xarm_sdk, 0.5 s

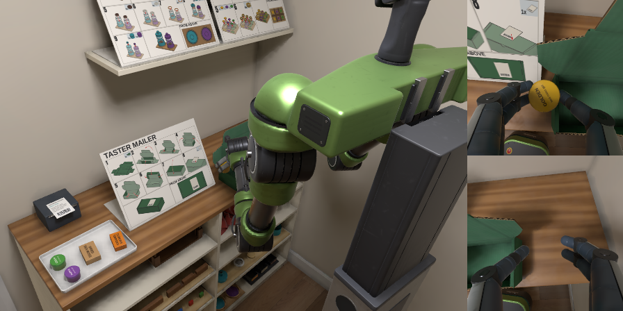R 692 -382 1013, 57 10 -82, 18 -98 0, 49, tips 0 -34 146, 12 33 147, -12 33 146. L 623 -40 980, 58 10 -81, 16 -99 -1, 35, tips 0 26 144, 12 -26 146, -12 -26 147. Base. Camera -342 670 1845, 65 -51 -56, -58 -81 6
right.set_servo_cartesian([691.9, -382.0, 1012.7, 179.9, -35.1, 10.2])
right.set_gripper_position(334)
right.move_thumb(0.0, -33.8, 145.6)
right.move_index(11.5, 32.8, 146.9)
right.move_middle(-11.5, 32.9, 146.4)
left.set_servo_cartesian([623.1, -40.1, 980.4, -179.2, -35.8, 8.7])
left.set_gripper_position(237)
left.move_thumb(0.0, 26.0, 144.4)
left.move_index(11.5, -26.4, 146.3)
left.move_middle(-11.5, -26.2, 146.6)
base.move(0.0, 0.0, 0.0)

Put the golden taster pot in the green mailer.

right.set_servo_cartesian([691.9, -382.0, 1012.6, 179.8, -35.0, 10.2])
right.set_gripper_position(336)
right.move_index(11.5, 33.1, 146.9)
right.move_middle(-11.5, 32.6, 146.4)
left.set_servo_cartesian([663.3, -133.4, 917.4, -179.9, -35.7, 10.5])
left.set_gripper_position(137)
left.move_thumb(0.0, 12.8, 140.7)
left.move_index(11.5, -13.4, 143.3)
left.move_middle(-11.5, -14.2, 143.2)
base.move(-0.1, 0.1, 0.0)
